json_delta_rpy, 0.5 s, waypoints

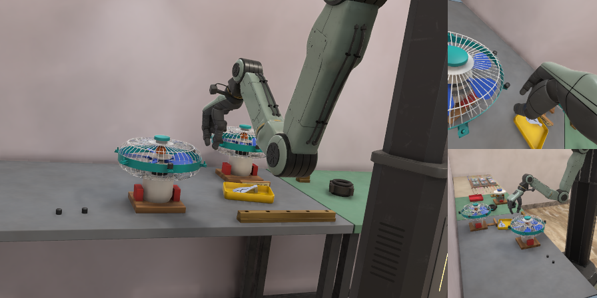R 588 -222 192, 0 0 -100, 94 -34 0, 13, tips 19 33 149, 20 80 150, 8 50 87, -13 48 79. Base. Camera -369 885 466, 62 -76 -20, -75 -65 12

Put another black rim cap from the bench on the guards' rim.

{"arm": {"position": {"x": -95.5, "y": -65.8, "z": -20.3}, "rotation": {"roll": 0.1, "pitch": 0.5, "yaw": -34.0}, "thumb": {"thumb_x": -0.1, "thumb_y": 0.3, "thumb_z": 0.0}, "index": {"index_x": 0.0, "index_y": -0.9, "index_z": 0.0}, "middle": {"middle_x": -1.0, "middle_y": 1.2, "middle_z": 2.3}, "ring": {"ring_x": 0.0, "ring_y": 0.0, "ring_z": 0.2}}}
